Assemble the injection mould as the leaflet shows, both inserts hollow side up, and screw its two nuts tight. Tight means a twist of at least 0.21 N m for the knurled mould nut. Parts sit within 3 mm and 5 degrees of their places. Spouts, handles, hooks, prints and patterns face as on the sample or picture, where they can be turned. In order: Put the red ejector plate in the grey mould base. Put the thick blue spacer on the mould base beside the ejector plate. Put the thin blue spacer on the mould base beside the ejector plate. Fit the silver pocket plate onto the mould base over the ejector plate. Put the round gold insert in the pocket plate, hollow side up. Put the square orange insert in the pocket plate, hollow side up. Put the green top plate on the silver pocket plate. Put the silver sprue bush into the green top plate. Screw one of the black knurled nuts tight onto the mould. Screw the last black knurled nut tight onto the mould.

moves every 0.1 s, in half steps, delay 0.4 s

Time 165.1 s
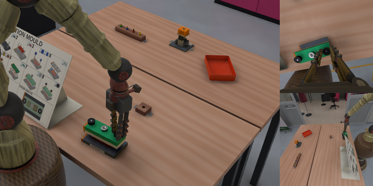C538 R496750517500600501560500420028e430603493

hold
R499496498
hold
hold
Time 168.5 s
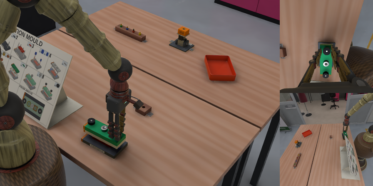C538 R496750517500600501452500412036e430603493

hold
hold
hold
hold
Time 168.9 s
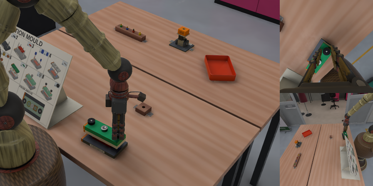C538 R496750517500600501506501400033e430603493

R499496498500508500500
R499496498500550500500
R499496498500594500500
R499496498500620500500
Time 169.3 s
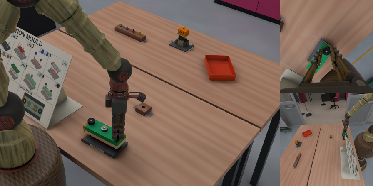C538 R496750517500600501506501400028e430603493

R497496500500624500500
R497496500500626500500
R498496501500626500500
R498496501500626500500
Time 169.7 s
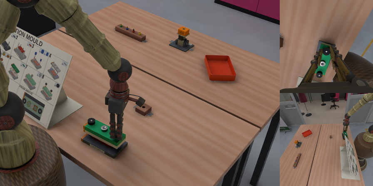C538 R496750517500600501463501407028e430603493

R498496501500626500500
R498496501500626500500
R498496501501624502500
R500496503500624500500
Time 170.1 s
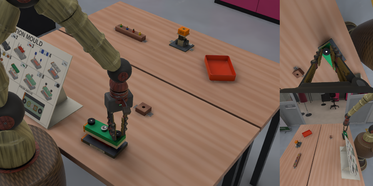C538 R496750516501600500405501470028e430603493

R501496502500626500500
R501496502502626499500
R500496500502626499500
R500496500502626499500
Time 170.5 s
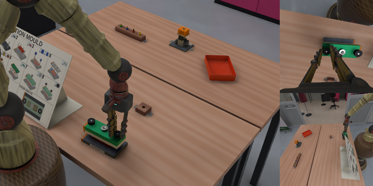C538 R496750516500600500416500554028e430603493

R501496502500626500500
R500496500499626498500
R502496499499626498500
R502496499499624498500
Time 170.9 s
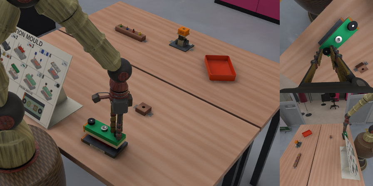C538 R496750517500600500489500599028e430603493

R502496499500624500500
R502496499500626500500
R502496499499626498500
R500496497499626498500
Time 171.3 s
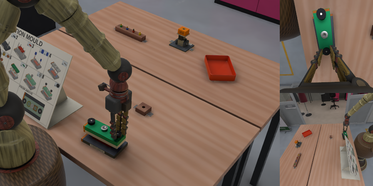C538 R496750517500600500562500579028e430603493

R500496497500626500500
R500496497500626500500
R500496497500616500510
R500496497500576500508
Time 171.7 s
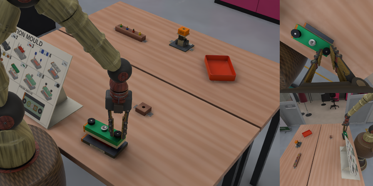C538 R496750517500600501600500491028e430603493

R499496498500532500500
hold
hold
hold
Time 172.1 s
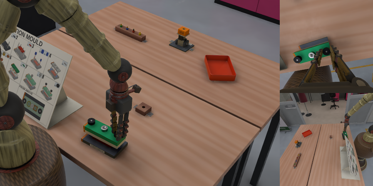C538 R496750517500600501560501420028e430603493

hold
hold
R499498498500450500500
R499500498500402500500
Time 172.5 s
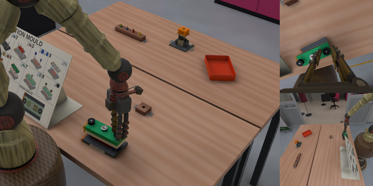C538 R496750517500600501555501417037e430603493

R499498498500376500500
R498498497500374500500
R499496498500374500500
R499498498502374499500
R499498498502374499500
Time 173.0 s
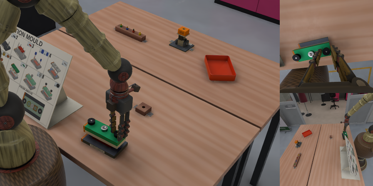C538 R496750517500600501572500431037e430603493

R498498497500374500500
R499496498500376500500
R499496498500376500500
R499498498500374500500
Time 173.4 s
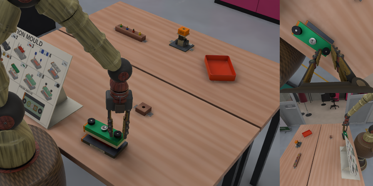C538 R496750517500600500599500512037e430603493

R499498498500374500500
R499498498501374502500
R499496498501374502500
R499498498500374500500
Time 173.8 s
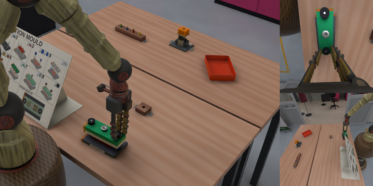C538 R496750517501600501545499590037e430603493

R499498498502374499500
R497498500502376499500
R499496498500376500500
R499496498500374500500
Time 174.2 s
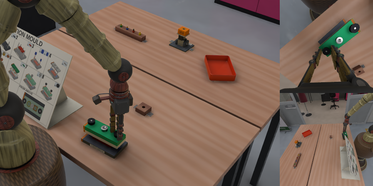C538 R496750517500600501458499591037e431603493

R499498498500374500500
R499498498502374499500
R499498498502374499500
R499496498502374499500
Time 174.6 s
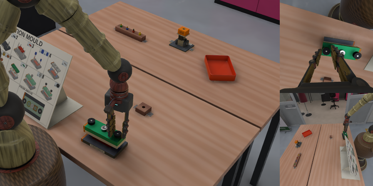C538 R496750517500600501407500536037e430603493

R499496498500374500500
R499496498500374500500
R499498498500384500488
R499498498500424500500
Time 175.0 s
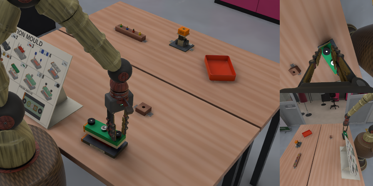C538 R496750517500600501419501441037e430603493

hold
hold
hold
hold
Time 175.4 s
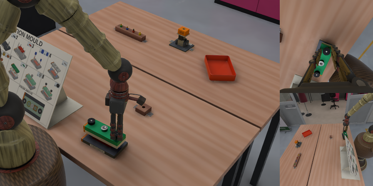C538 R496750517500600500493500400037e430603493

hold
hold
R498498497500508500500
R499498498500548500500
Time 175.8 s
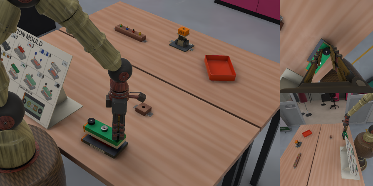C538 R496750517500600500506500400029e430603493

R499498498500594500500
R497498500500620500500
R497498500500624500500
R497498500500626500500
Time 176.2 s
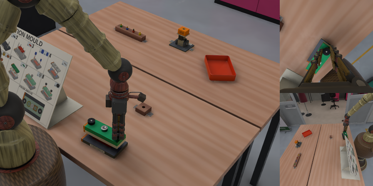C538 R496750517500600500504500400028e430603493

R497498500500626500500
R497498500500626500500
R498498501500626500500
R498498501500626500500
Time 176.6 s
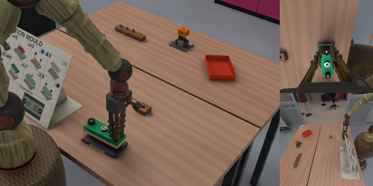C538 R496750517500600501436501424028e430603493

R498498501500626500500
R498498501500626500500
R498498501500626500500
R501498502500626500500
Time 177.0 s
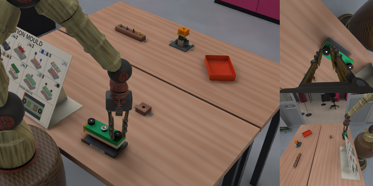C538 R496750516500600501400500502028e430603493

R501498502500626500500
R501498502499624498500
R501498502499624498500
R500498500500626497500
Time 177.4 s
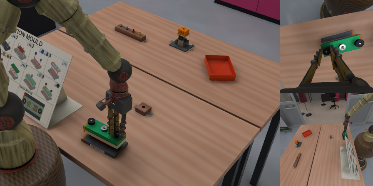C538 R496750516500600500438500579028e431603493

R502498499500626497500
R502498499499626498500
R502498499500626500500
R502498499500626500500
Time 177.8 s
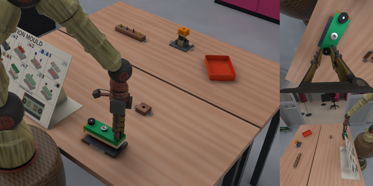C538 R496750517500600500521500598028e431604493

R502498499500626500500
R500498497499626498500
R500498497499626498500
R500498497500626500500
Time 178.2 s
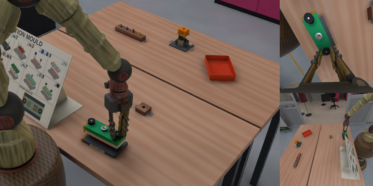C538 R496751517500600500584500555028e431603493

R500498497500618500510
R499498498500576500508
R499498498500530500500
hold
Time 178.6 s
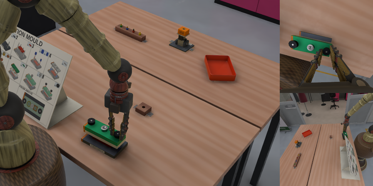C538 R496751517500600501591500459028e431603493

hold
hold
hold
hold
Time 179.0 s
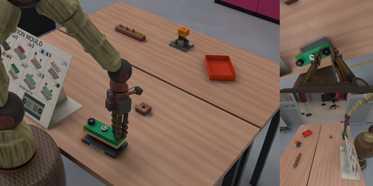C538 R496751517500600501555501417030e431603493

R499496498500452500500
R499494498500402500500
R499494498500376500500
R499496498500374500500
R499498498500374500500
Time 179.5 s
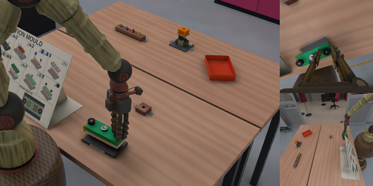C538 R496751517500600501556501417037e431603493

R499498498502374499500
R499498498503374500500
R498496497500374500500
R499496498500376500500
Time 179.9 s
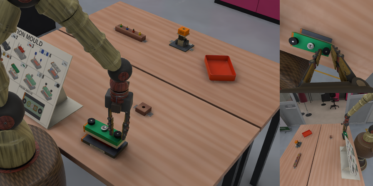C538 R496750517500600500598500479037e430603493

R499498498500376500500
R499498498500374500500
R499498498500374500500
R499496498500374500500
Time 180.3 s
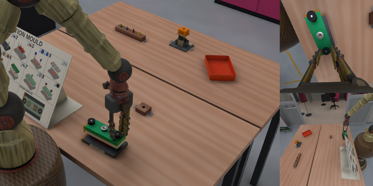C538 R496750517500600501578499562037e430603493

R499498498500374500500
R499498498500374500500
R499498498501376502500
R499496498501376502500
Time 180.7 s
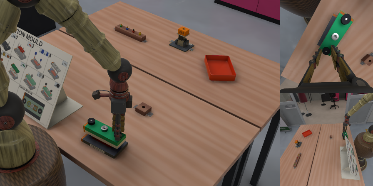C538 R496750517500600500491500600037e430603493

R499496498502374499500
R499498498502374499500
R498498497500374500500
R499498498500374500500
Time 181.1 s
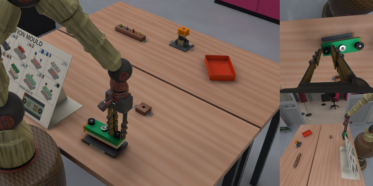C538 R496750517500600500424500564037e431603493

R499498498502374499500
R499498498502374499500
R498496497500374500500
R499496498500374500500
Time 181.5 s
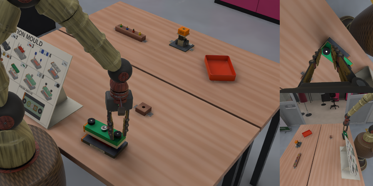C538 R496750517500600500404500471037e431603493

R497496500500384500463
R497498500500424500500
hold
hold
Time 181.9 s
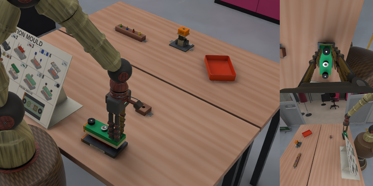C538 R496750517500600501452501412037e430603493

hold
hold
hold
hold
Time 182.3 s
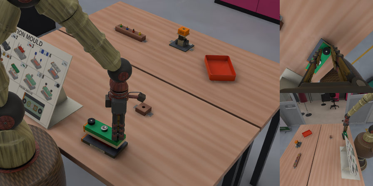C538 R496750517500600500506500400031e430603493

hold
hold
R499498498500508500500
R499498498500548500500
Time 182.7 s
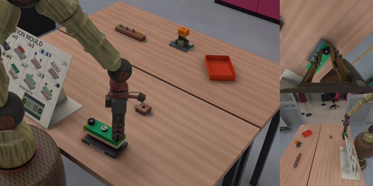C538 R496750517500600500506500400028e430603493

R499498498500592500500
R499498498500618500500
R499498498500622500500
R499498498500624500500
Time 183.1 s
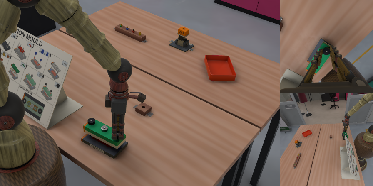C538 R496750517500600500504500400028e430603493

R499498498500624500500
R499498498500624500500
R499498498500622500500
R499498498498624501500
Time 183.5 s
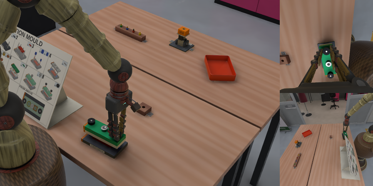C538 R496750517500600501428501430028e430603493

R499498498498624501500
R499498498498624501500
R499498498500624500500
R500498500500624500500
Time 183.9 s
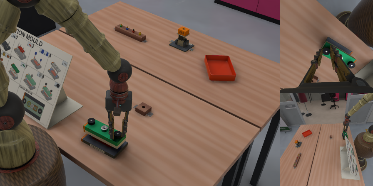C538 R496750517500600501400500499028e430603493

R500498500500624500500
R500498500500624500500
R500500500500624500500
R500500500500622500500
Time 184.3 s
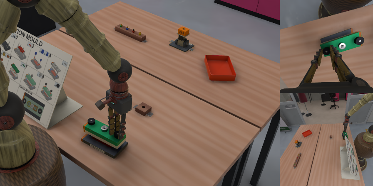C538 R496750517500600501444500583028e430603493

R500502500500622500500
R500502500498624501500
R500504500498624501500
R500504500498624501500
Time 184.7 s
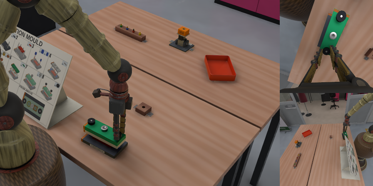C538 R496750517500600501527499596028e431603493

R500504500500624500500
R500504500500624500500
R500504500500616500500
R500504500500576500500
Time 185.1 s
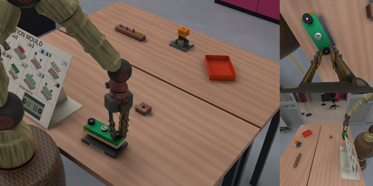C538 R496751517500600501586499551028e431603493

hold
R500504500500506500500
hold
hold
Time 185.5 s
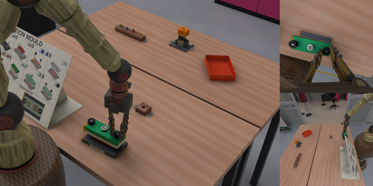C538 R496751517500600501592500462028e431603493

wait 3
R502500499
R502498499500502500510
R502498499500502500509
hold
hold
R499498498
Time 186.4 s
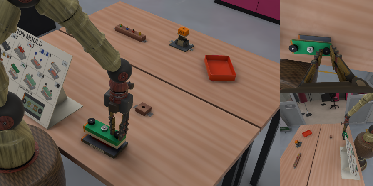C538 R496751517500600500590500457028e431604493

hold
hold
hold
hold
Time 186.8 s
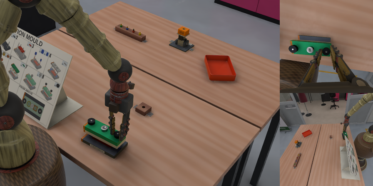C538 R496751517500600500590500456035e431604493

R499492498
R499484498500500500540
R498464497500500500540
R495444496500500500540
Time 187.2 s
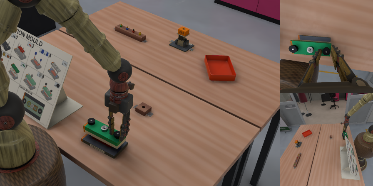C538 R496751517500600500590500456037e431603493

R492422496502500499540
R486410495500500500540
R482406493500500500540
R482412493500500500537
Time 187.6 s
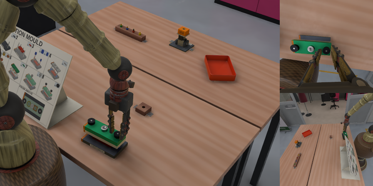C538 R496748517500600500590500456037e428602492

R485432494
R491454494500500503500
R495476496
hold
